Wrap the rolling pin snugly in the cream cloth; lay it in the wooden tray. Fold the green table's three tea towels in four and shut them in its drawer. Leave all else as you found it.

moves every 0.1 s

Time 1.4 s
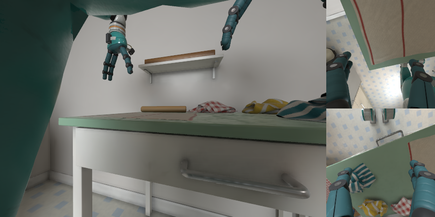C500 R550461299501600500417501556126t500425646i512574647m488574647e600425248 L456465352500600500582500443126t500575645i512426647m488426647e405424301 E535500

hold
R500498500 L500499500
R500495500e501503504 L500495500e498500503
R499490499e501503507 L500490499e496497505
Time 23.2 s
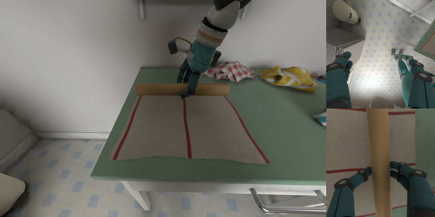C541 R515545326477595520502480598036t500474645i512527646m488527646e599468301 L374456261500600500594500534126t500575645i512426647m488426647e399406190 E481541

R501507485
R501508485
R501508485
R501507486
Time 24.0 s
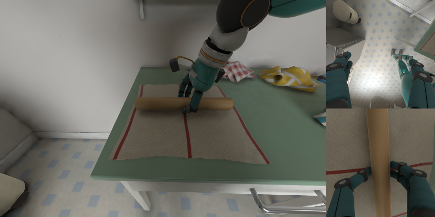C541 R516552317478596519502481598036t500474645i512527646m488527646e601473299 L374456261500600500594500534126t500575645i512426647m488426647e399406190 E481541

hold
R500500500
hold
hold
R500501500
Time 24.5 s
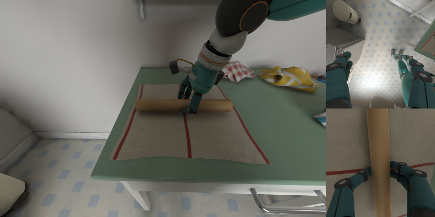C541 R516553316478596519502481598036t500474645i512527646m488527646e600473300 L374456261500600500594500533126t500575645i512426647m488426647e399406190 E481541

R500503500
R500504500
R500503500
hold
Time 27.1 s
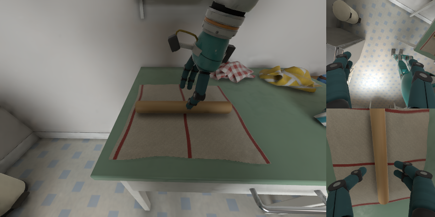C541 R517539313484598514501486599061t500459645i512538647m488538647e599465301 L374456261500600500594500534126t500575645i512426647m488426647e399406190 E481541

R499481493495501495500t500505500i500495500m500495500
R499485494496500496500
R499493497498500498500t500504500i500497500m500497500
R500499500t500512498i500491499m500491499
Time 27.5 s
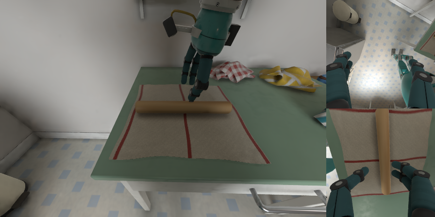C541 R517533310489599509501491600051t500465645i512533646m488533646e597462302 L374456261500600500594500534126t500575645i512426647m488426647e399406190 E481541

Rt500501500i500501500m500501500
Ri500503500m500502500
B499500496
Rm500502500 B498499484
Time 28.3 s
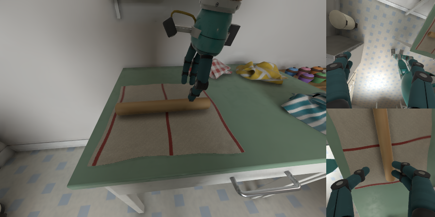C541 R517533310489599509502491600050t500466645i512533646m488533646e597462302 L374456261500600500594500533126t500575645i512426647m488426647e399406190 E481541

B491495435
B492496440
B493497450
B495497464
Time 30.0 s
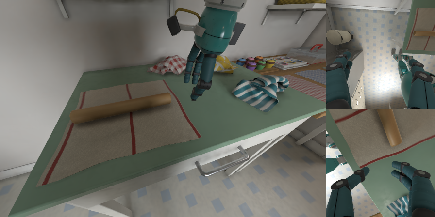C542 R520533310490599510506491599050t500466645i512533646m488533646e600461298 L376456266500600500596500530126t500575645i512426647m488426647e397406195 E483542

E571528
E563525
hold
hold
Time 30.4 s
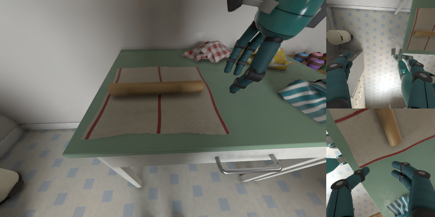C548 R540531304492599512530491595050t500466645i512533646m488533646e614459273 L389454297500600500600500505126t500575645i512426647m488426647e392404222 E498548

hold
hold
hold
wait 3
L500501500501499499500
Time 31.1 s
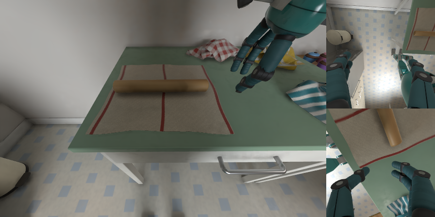C549 R542530302493599512534491594050t500466645i512533646m488533646e616459269 L391453302500600500600500501126t500575645i512426647m488426647e392403227 E500549

L500502501502498498500
L500503502503496497500
L500504503504494496500e498499494
L499505504506491495500e497499492
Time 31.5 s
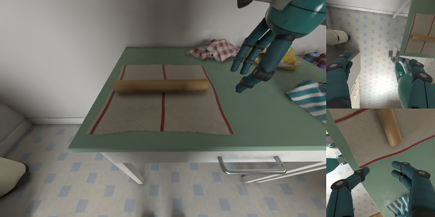C549 R542531302493599512534491594050t500466645i512533646m488533646e616459269 L391455302504600505600495507126t500575645i512426647m488426647e390404225 E500549

L500506505507489493500e494501490
L500509506508487490500e490504489
L501508507509485488500e490504486
L502510509509483486500e489506486
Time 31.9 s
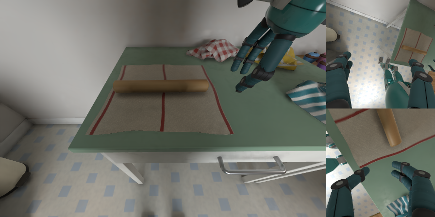C549 R542530303493599512534491594050t500466645i512533646m488533646e616459269 L392457305516597518595480525126t500575645i512426647m488426647e387405220 E500549

L502511510509481484500e487508486
L503509511510479482500e486509483
L503512512509477479500e486511484
L504513513508475476500e485513486
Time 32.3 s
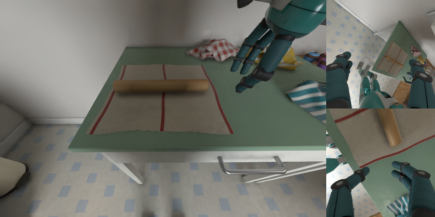C549 R542531302493599512534491594050t500466645i512533646m488533646e616459269 L393462311532586539573451548126t500575645i512426647m488426647e381409214 E500549

L505510514507473474500
L505511515505472472500
L504515515504471469500
L504516515502470467500e484522492
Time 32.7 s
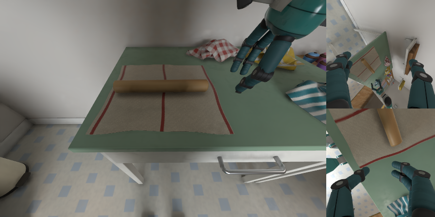C549 R542531302493599512534491594050t500466645i512533646m488533646e615459269 L395467318543565563520426564126t500575645i512426647m488426647e375416208 E500549

L505517515499470465500e484524494
L506521515497469462500e485524498
L506524514495468461500e486525501
L507529513492468461500e487527505
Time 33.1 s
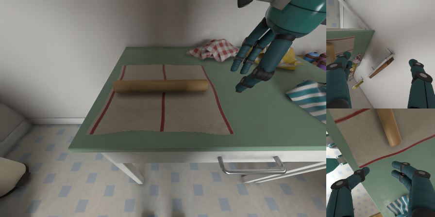C549 R542530303493599512534491594050t500466645i512533646m488533646e615459269 L397475324539544581448438559126t500575645i512426647m488426647e368427207 E500549

L509534513489469460500e488528512
L513534513487469459500e490528517
L516533514485468458500e491529522
L522533518483467456500e494532532
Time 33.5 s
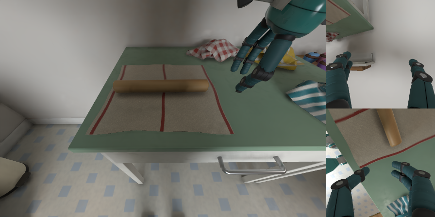C549 R542531302493599512534491594050t500466645i512533646m488533646e616459269 L401490330524540588404497527126t500575645i512426647m488426647e364439214 E500549

L529529520481468454500e499532538
L535532516478469455500e504530542
L541533509476470460500e509527545
L547531501474472465500e513524544
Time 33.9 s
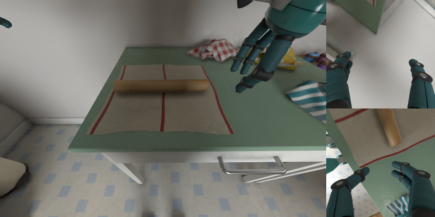C549 R542530302493599512534491594050t500466645i512533646m488533646e616459269 L416504337514556582424559473126t500575645i512426647m488426647e365453232 E500549

L552532492472475470500e517521544
L553527484472478476500e520515541
L552526476472480482500e523512540
L550519470473481487500e525509537
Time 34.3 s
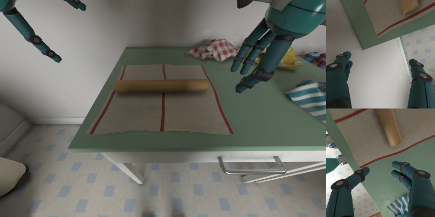C549 R542530302493599512534491594050t500466645i512533646m488533646e616459269 L439518330515580558467559427126t500575645i512426647m488426647e373460251 E500549

L546515466474484491500e526507534
L540510465476486495500e526504531
L534508464478488499500e526502528
L529503465480490502500e525500524
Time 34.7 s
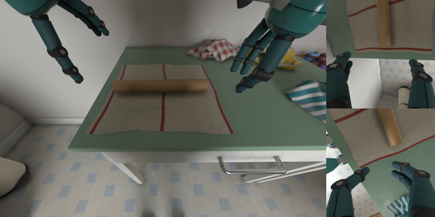C549 R542530302493599512534491594050t500466645i512533646m488533646e615459269 L457523314513595528490530405126t500575645i512426647m488426647e384462264 E500549

L523500468483492504500e523499521
L518500471486494505500e521499517
L513499475488495505500e518499514
L510496480491496504500
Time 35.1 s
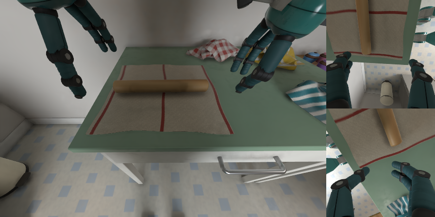C549 R542530302493599512534491594050t500466645i512533646m488533646e615459269 L466523301505600508499508400126t500575645i512426647m488426647e393462272 E500549

L507499484493497504500
L504498490496498503500
L502499495498499502500
L500500498499500501500
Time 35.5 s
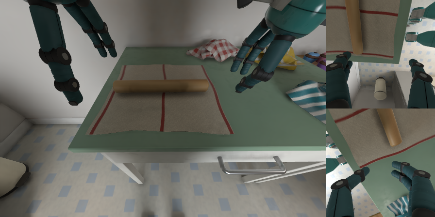C549 R542531302493599512534491594050t500466645i512533646m488533646e615459269 L468523296500600501503501400126t500575645i512426647m488426647e397461275 E500549

L500500500
hold
hold
R497501498500498499500t500501500 L501502499t500496500i500504500m500504500
R493503496499496499500 L502505497t500495502i500504502m500504502
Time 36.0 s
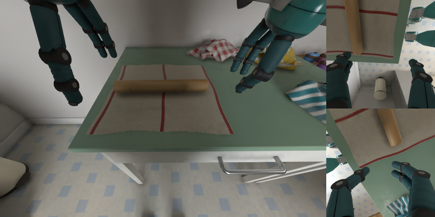C549 R542531302493599512532491594050t500466645i512533646m488533646e615459269 L468523295500600500502500400126t500574646i512427647m488427647e397462275 E500549

R492504495499495499500t500504500i500497500m500497500 L503507496t500497500i500503500m500503500
R492504495499495499500t500501500i500498500m500499500 L503507497t500496500i500504500m500504500
R492503495499495499500t500503500i500497500m500497500 L503507497501500500500t500498499i500503499m500503499
R492504496499496499500t500501500i500500501m500500501 L502507497t500494499i500506499m500506499
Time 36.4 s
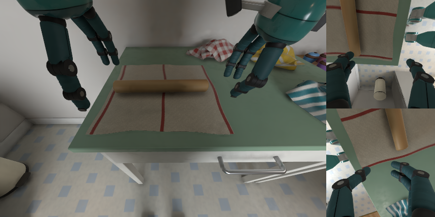C549 R538532300494599510525492596046t500468645i512531646m488531646e612461272 L469526294500600501502501400119t500569646i512433647m488433647e398464275 E500549

R492504496499496498500t500499500 L502506497t500495500i500501500m500501500
R492504495499495498500t500499500i500499500m500499500 L502506497t500492502i500506502m500506502
R492504495499495499500m500499499 L502507497t500497500i500504500m500504500
R493503496499496499500t500501500 L502507496501500499500t500492499i500510499m500510499
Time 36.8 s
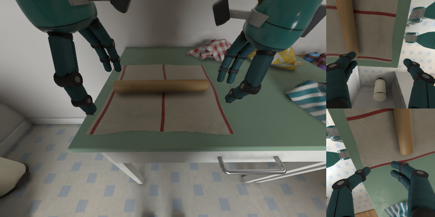C549 R535534298496600508518493598045t500468645i512531647m488530647e609462274 L470529293500600501502501400107t500562647i512438648m488438648e398465276 E500549

R492503496499495499500 L503507496t500493499i500508499m500508499
R492504496499495499500 L502507497t500493499i500510499m500510499
R492504496499496499500t500504499i500497499m500497500 L503507497t500494500i500504500m500504500
R492504495499496499500t500501500i500499500m500499500 L503507497t500494500i500505500m500505500
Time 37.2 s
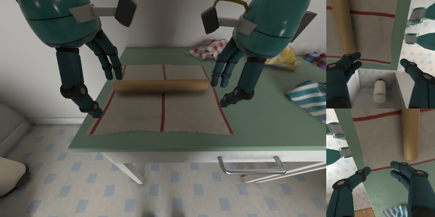C549 R532536296497600506512494599044t500469645i512530646m488530646e606463277 L471532291500600502503502400089t500554646i512448647m488448647e399468276 E500549

R492504495499495499500t500503500i500498500m500498500 L502507497501501500500t500494500i500505500m500505500
R492504495499495499500t500499501i500501501m500501501 L502506497t500493500
R492503496499495498500i500500501m500500501 L502506497t500493500i500505500m500505500
R492503496499495498500t500501500 L502507497t500493500i500505500m500505500
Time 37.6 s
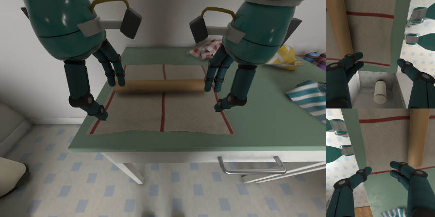C549 R528537294499600505504495600042t500471646i512529647m488529647e602465279 L472535290500600503502503400075t500545646i512453647m488453647e399469276 E500549

R492504495499495499500t500501500i500499500m500499500 L502507496t500494500i500505500m500505500
R493505495499496499500i500498500m500499500 L502507496501500500500t500494500i500505500m500505500
R495506496 L502508498i500505500m500505500
R497508497m500499500 L501510499t500495500i500505500m500505500
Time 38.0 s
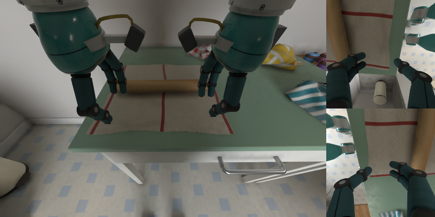C549 R525539292500600504498497600040t500471646i512528647m488528647e598466281 L473538289500600504502504400063t500538646i512459647m488459647e400472276 E500549

R498510497m500499500 L501510499t500496500i500505500m500505500
R498509497m500499500 L501510499t500495500i500505500m500505500
R498508497 L500510499t500496500i500505500m500505500
R499509497t500501500i500498500m500499500 L500510499t500495500i500505500m500505500
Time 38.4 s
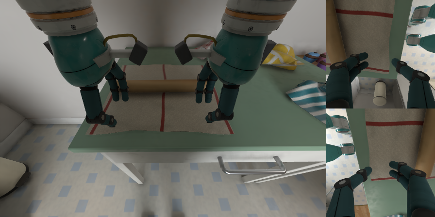C549 R524543290500600503498497600039t500471646i512527647m488528647e597469281 L473543288500600504502504400052t500533646i512465647m488465647e401475276 E500549

R499510497i500499500 L500510499i500505500m500505500
R498509498i500499500m500499500 L501510499t500495500i500505500m500505500
R498509498t500501500 L501510499i500505500m500505500
R499508497 L500510499i500505500m500505500
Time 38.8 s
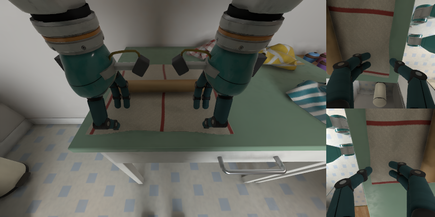C549 R524547289500600503498497600037t500472646i512526647m488527647e596472281 L474547288500600504502504400041t500528646i512470647m488470647e401477275 E500549

R499505498 L500506500t500494498i500505499m500505499
Lt500499500i500502500m500502500
L500500500t500501500
hold
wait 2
